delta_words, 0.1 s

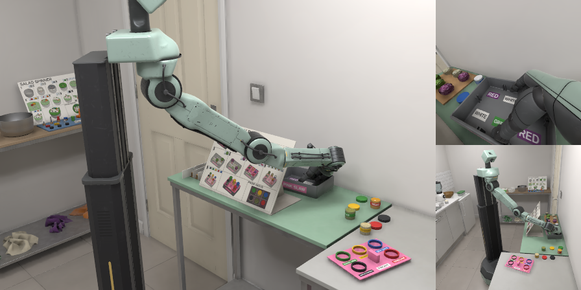R 344 853 1951, -60 74 32, 56 10 82, 68, tips 23 -1 149, 20 120 150, 8 52 90, -13 49 79. Base. Camera 891, -1 33 94, 100 4 0

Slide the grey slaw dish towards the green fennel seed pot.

R right 8 down 2 near 10 tipaway 1 cw 4 open 39t500475492i498534481m500500500r500500500 B500500500
